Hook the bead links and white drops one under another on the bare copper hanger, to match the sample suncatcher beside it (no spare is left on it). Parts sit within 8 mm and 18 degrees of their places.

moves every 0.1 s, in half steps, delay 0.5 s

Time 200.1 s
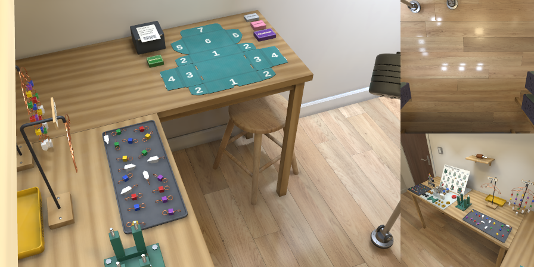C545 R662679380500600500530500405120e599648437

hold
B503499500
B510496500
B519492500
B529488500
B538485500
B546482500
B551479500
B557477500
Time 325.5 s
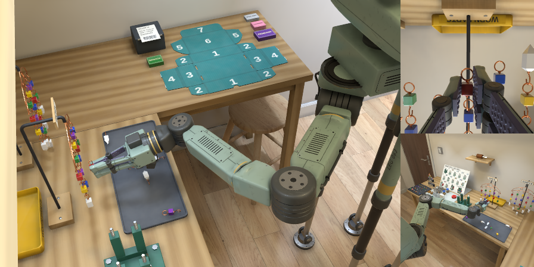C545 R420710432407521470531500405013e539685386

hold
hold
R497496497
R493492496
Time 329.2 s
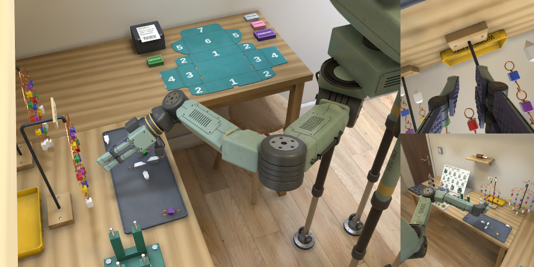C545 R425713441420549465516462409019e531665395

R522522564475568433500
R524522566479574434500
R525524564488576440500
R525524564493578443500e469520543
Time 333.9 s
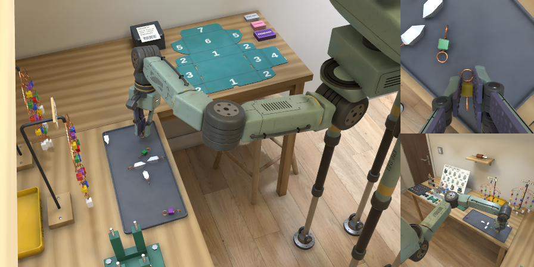C545 R442732488484597480410495543013e503669426

R470476445531430565500e525502460
R472476444536436565500
R473476445542442568500
R472476447546448569500
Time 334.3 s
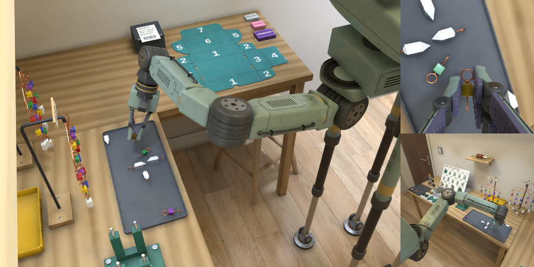C545 R436726478465588468407463497013e507664422

R472478447552456572500
R472478444556464574500e543566435
R472480444556472571500e544572442
R470480448555480567500e544584450
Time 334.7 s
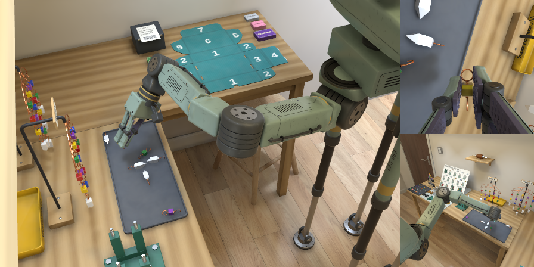C545 R430721466444574462448434446013e513665413

R473484454549486561500
R477488464538492549500
R482492475527496535500e526556481
R486498483516500520500
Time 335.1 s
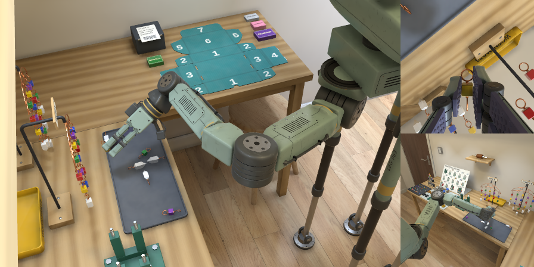C545 R424716454423552464506449414013e520676400

R489500491
R492500497501500501500
R494500500
R496500498
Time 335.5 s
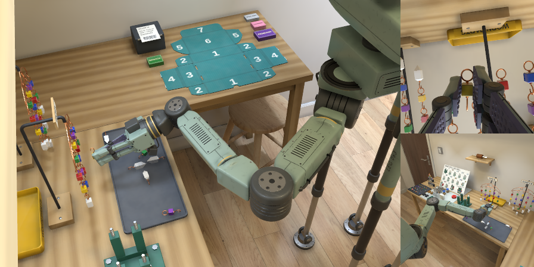C545 R419712444409527468530490405013e529694392

hold
hold
hold
R497496497501500501500
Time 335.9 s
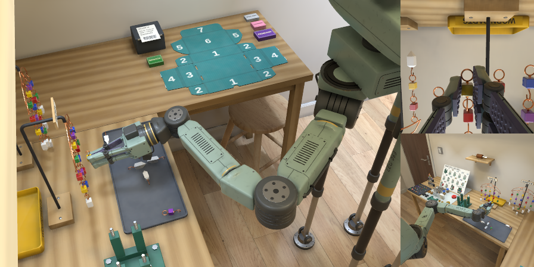C545 R417712442407521470531500405013e531698390

R493494496e500492503
R490494495
R487494495
R487500495
R487498495
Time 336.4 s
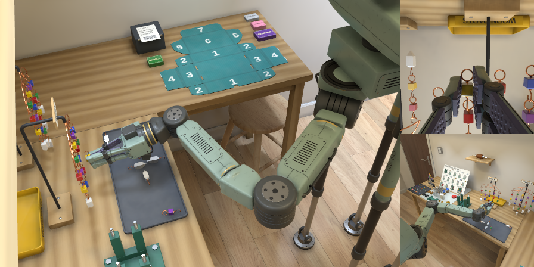C545 R416712442407521470531499405013e531698391

R489502497
R492506500
R494510500
R499510499
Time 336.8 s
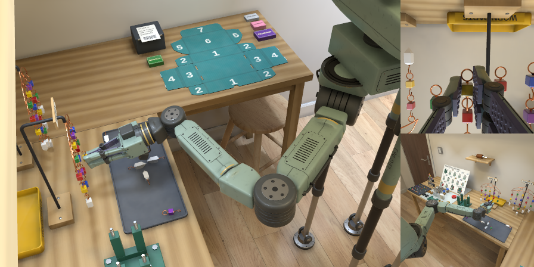C545 R414711441407521470531500405013e531697391

hold
R500502500
hold
hold
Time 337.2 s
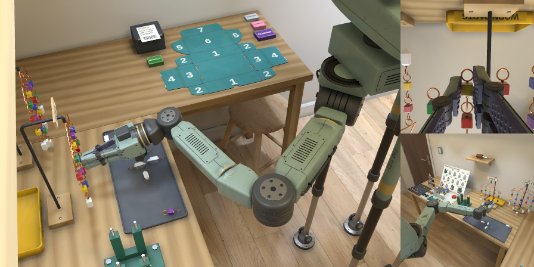C545 R412711440407521470531500405013e530697392

R500500500500500500510
R500500500500500500506
hold
hold
hold
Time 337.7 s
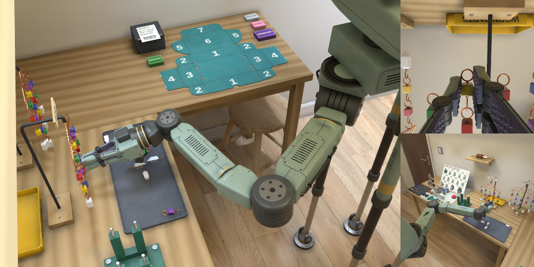C545 R411713440407521470531500405013e530698392

hold
R503500500
R511500503
R517500506e504496496
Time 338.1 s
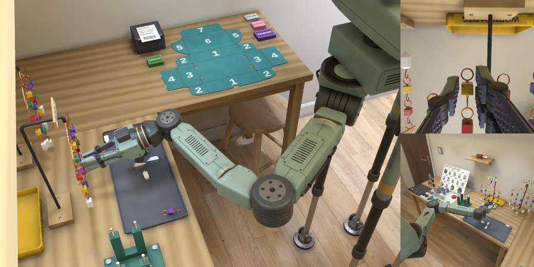C545 R411713440407521470531500405019e530698392

R519502512500500494500e500486497
R516504520500500486500
R513506537492502469500
R510512554483508450500
R505518567471518431500
R499522572461528421500e437406567
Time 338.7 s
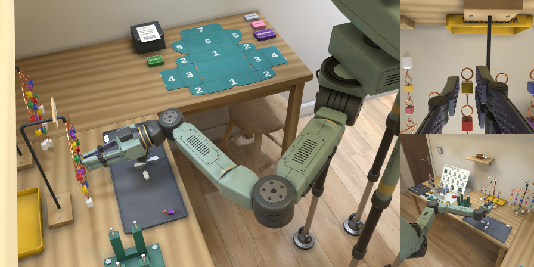C545 R413713440407521470531500405019e530698391

R494522575461540418500e434416584
R491524575464548418500
R488524575468556420500
R488524577475564421500
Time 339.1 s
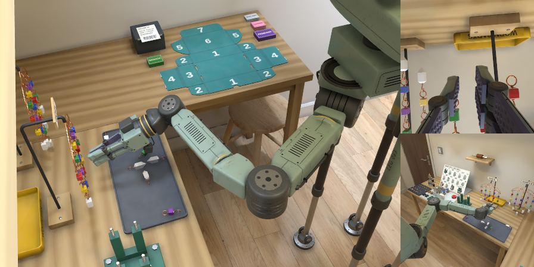C545 R416714448413539470527488404019e525690395

R488526575485568426500
R488526569492568433500
R488526558497560445500
R489524549501552458500
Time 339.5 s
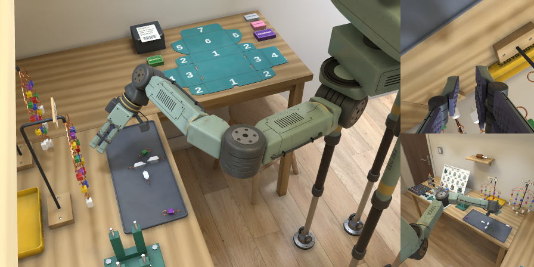C545 R415719463440576474485457411019e511673411

R490524542504544466500
R493522531502532476500
R497522523502522484500
R497518508
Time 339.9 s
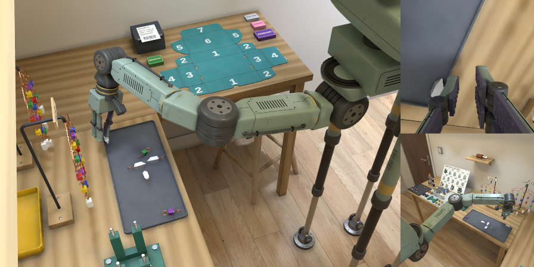C545 R412724479478596483426472438019e498674436

R497512503500502500500
R499506499
R499504499
hold
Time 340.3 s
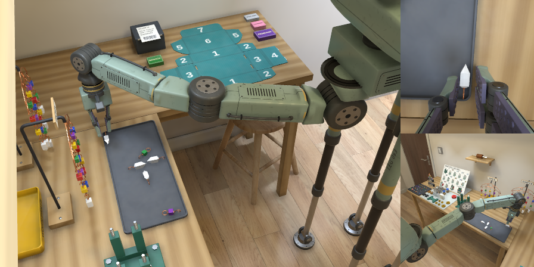C545 R410729489501599489406497466019e493679461

hold
R500502500
R500506500
R500512497
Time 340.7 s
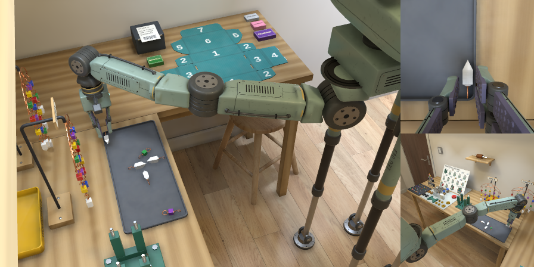C545 R410732491503599490405500470019e493680466

R500518497
R501522499
R500520500
R500516500
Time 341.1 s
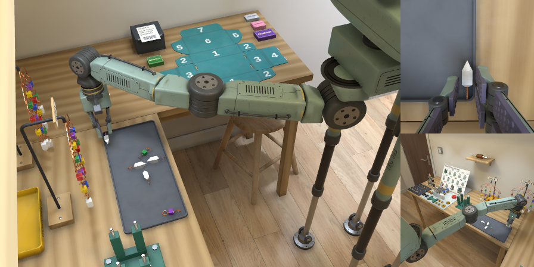C545 R410733490503599490405500470019e493680466

R500508500500502500500
hold
hold
R500500500500500500491
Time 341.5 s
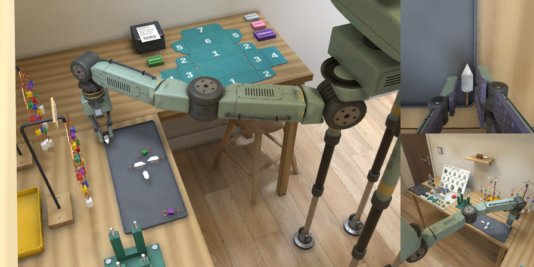C545 R410737490503599490405500470019e492683464

hold
hold
hold
R500500500500500500495
hold
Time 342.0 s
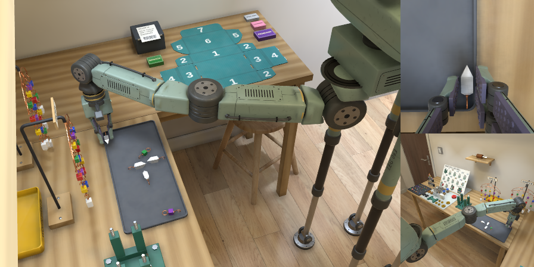C545 R410738490503599490404500471019e492683463

hold
hold
hold
hold
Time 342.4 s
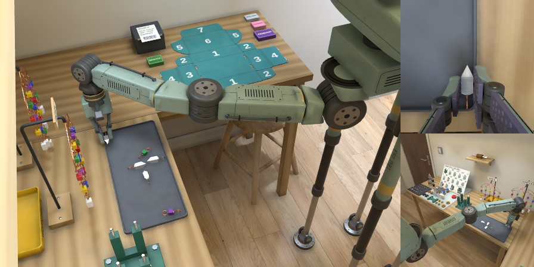C545 R410738490503599490404500471013e492683463

R500496500
R500486500
R501478499500498500500
R502474493498492504500e500476483
R502472487498482510500e503476456
R502472476497464523500
R505472468498446535500
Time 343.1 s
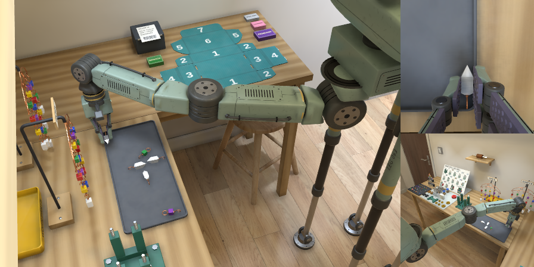C545 R410738490503599490404500471013e492683464

R508476459500436547500
R510478455504432554500e536474384
R510480455511432561500e541478392
R513480452518432568500
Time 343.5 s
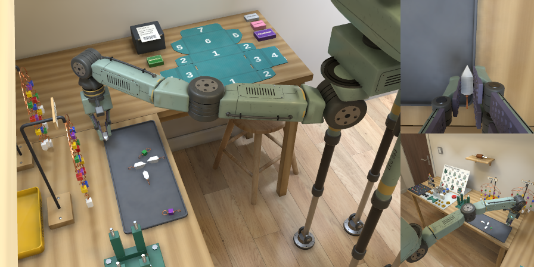C545 R410733489500599489407496465013e493679459

R511482454526436572500
R510484452530440573500
R509484451536448576500
R509484451539458576500
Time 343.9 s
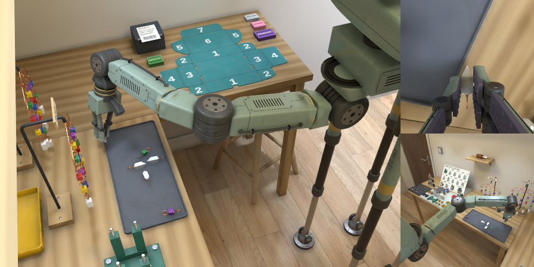C545 R412728480474595482436469430013e498675435

R507484449533470576500e544562436
R504486449520482574500
R501488455507492562500e531548466
R498492460496496551500
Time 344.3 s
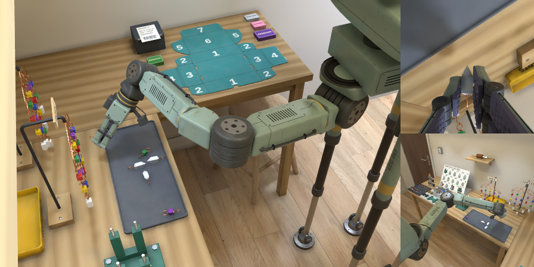C545 R414724470438574475496465406013e509675415

R494492473491498534500
R493494484494500520500
R493498490497500508500
R492500494
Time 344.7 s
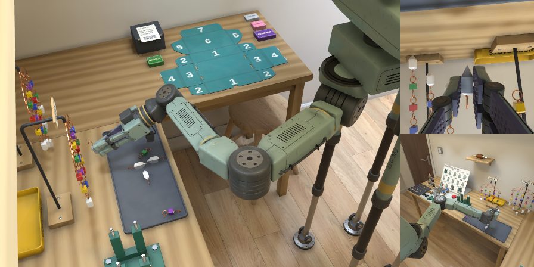C545 R416720459412538471529495405013e518687401

hold
R497500500
hold
R499500499
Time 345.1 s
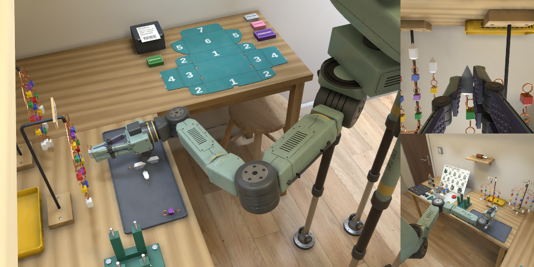C545 R415718453406512469531500405013e522693398

hold
hold
R497492497501500501500
R493486496e500492500
R489486494e499490501
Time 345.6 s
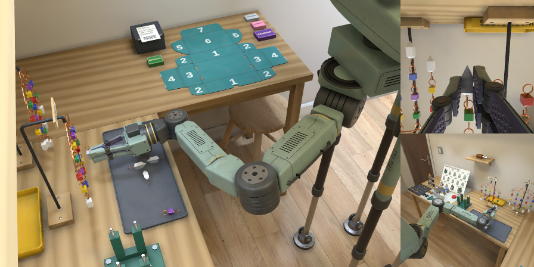C545 R414718452406511469531500405013e522694398

R486490494499500501500e497490503
R486494494
R487498495
R490502498
R490508498
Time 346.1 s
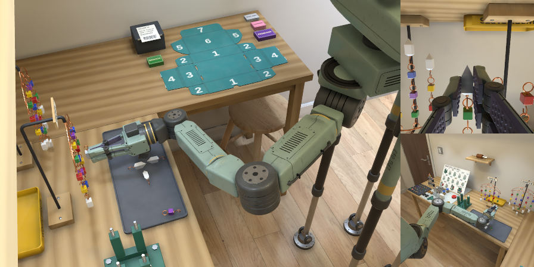C545 R413716451406510469531500405013e522692398

R494510500
R499510499
R500506500
hold
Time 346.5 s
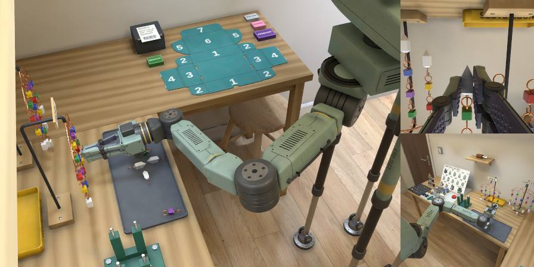C545 R410715450406510469531500405013e521692398

hold
hold
R500500500500500500510
R500500500500500500506
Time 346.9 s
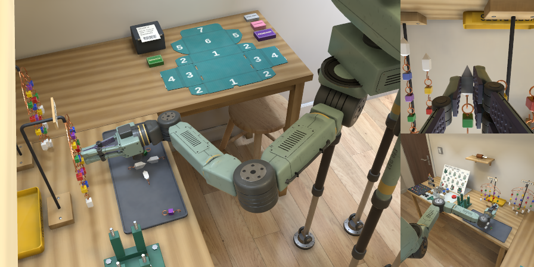C545 R409717450405510469531500405013e521693399

hold
hold
hold
R501500499
R507500502
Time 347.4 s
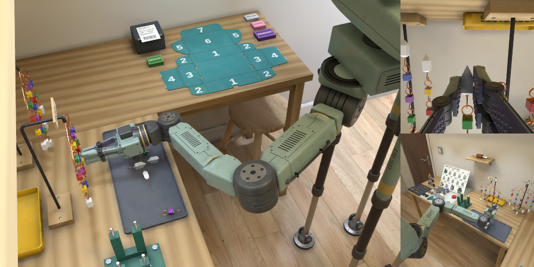C545 R409717450405510469531500405013e521693399

R513500505
R517500506501500499500e503498497
R521502505502500496500e504494496
R525502504503500489500e507488493
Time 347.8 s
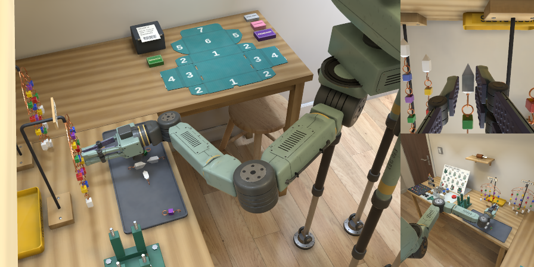C545 R409717450405510469531500405019e521693399

R531502504508500479500e510476488
R538504503517500468500e516474485
R544510503528498457500
R544510500545494455500
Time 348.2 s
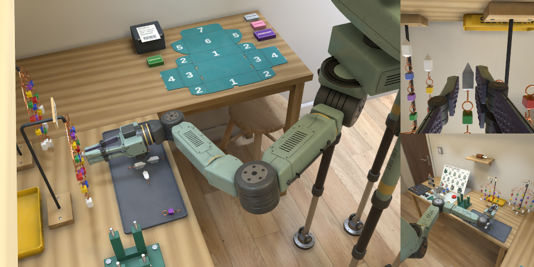C545 R412718451406511469531500405019e521693398

R541514500562486455500e522510482
R537514495572476457500e517518486
R537516495578466457500
R537518495575456457500
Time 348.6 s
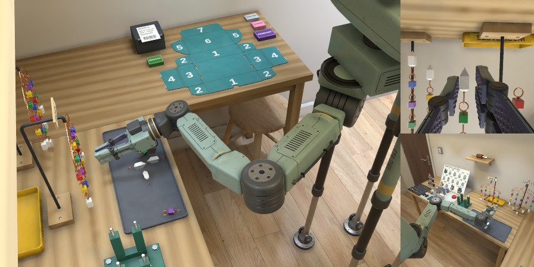C545 R419718452409530471532503405019e524689395

R537518495571448455500e494538508
R535518497564444454500e485524514
R537518495558438451500e484520515
R537520498547436450500e480518519
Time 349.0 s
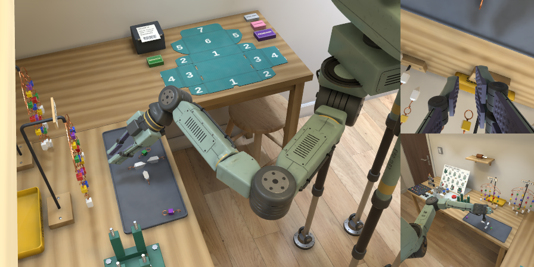C545 R428721451428568484549533419019e529691392

R535518497541432450500e480514519
R531520498531436454500e488518514
R528522498521444461500e490506510
R521520499512458472500e501496499
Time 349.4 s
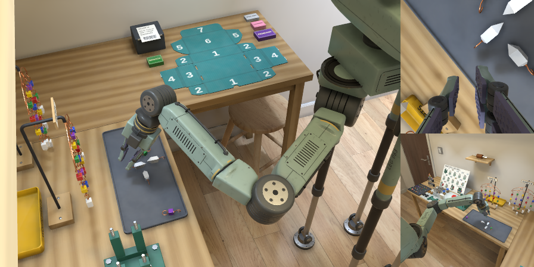C545 R437725450461592506588539474019e527700394

R514518500506474486500e503486494
R507514499502488493500e509492492
R504512499e503498497
R500510500
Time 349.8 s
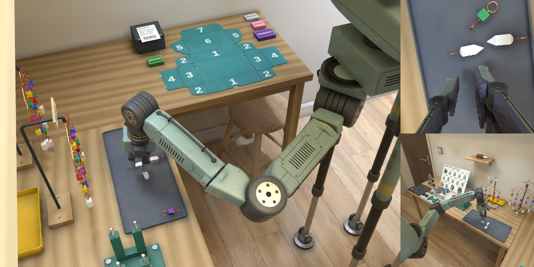C545 R444729450488598518597508525019e524703397

R500506500
R500504500
hold
hold
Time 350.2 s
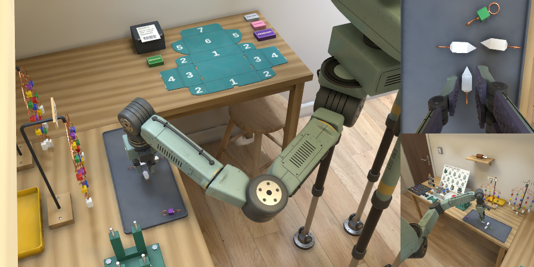C545 R446732450493598519593500537019e525701396

hold
R499504499
R500512497501500501500
R500520497
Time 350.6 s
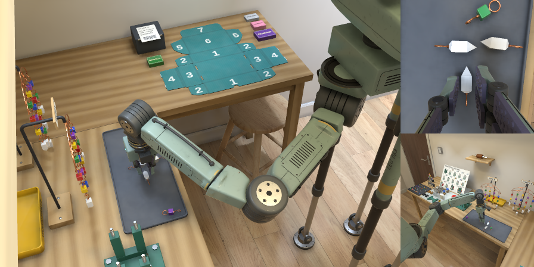C545 R446734450493598519593500536019e525702396

R500522497
R501520499
R501516499
hold
hold
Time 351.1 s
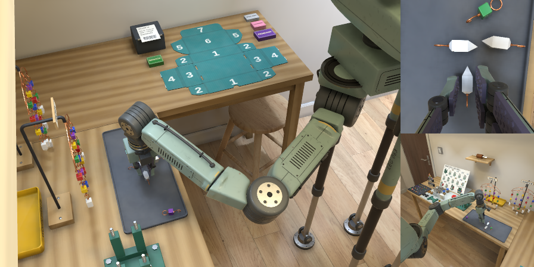C545 R446736450492598520593500537019e526704395

hold
R500500500500500500490
hold
hold
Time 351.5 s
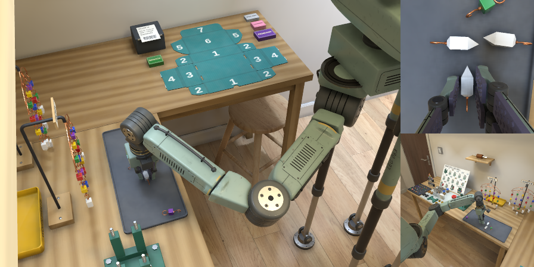C545 R446739449492598520593500536019e527705395

hold
hold
R500500500500500500495
hold
R500498500
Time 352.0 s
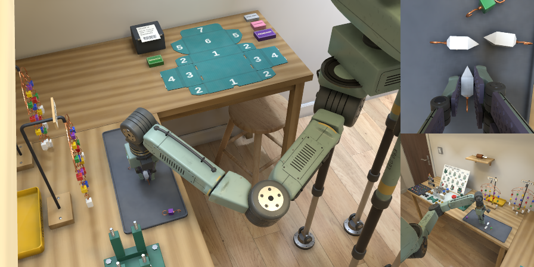C545 R446739449492598520593500536014e527706395

R500492500
R500482500
R497476497500504503500
R495474494497512506500
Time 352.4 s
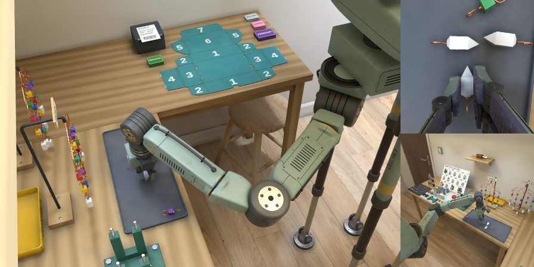C545 R446739449492598520593500536013e527706395

R489476486492526515500
R482476478486546526500e517484484
R478480471478562538500e523480478
R474484467466570546500e538488470
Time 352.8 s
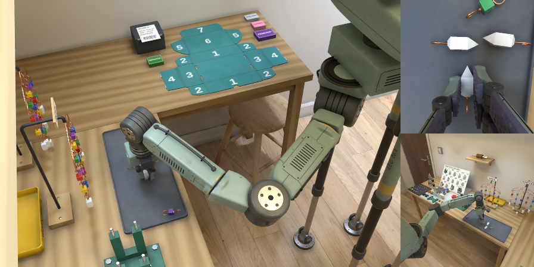C545 R446737449492598520593500536013e526704395

R473486465456572550500e540492470
R473486465448570549500e545490469
R473486465439566546500e542484472
R473488465434560543500e543484473
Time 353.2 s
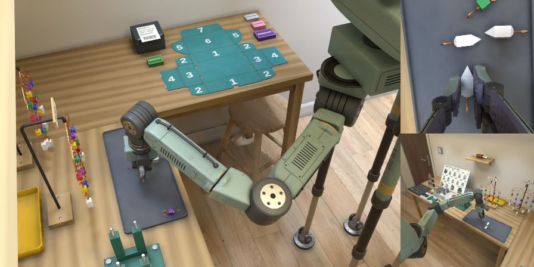C545 R444732446485597517598513517013e528702394

R473490465428554543500e537478478
R473490465424546542500
R471492464424534542500
R469490464435520545500
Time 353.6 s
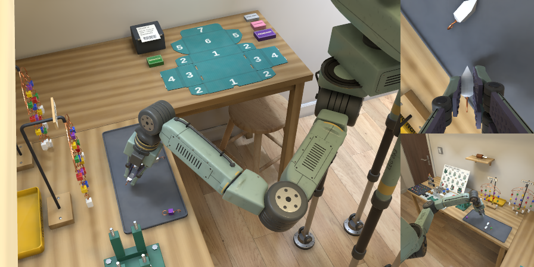C545 R438729439457590502582540459013e536699388

R471492467452510545500e520530495
R471494469469504543500e517542498
R477496478483500535500e510544502
R483502485492500521500
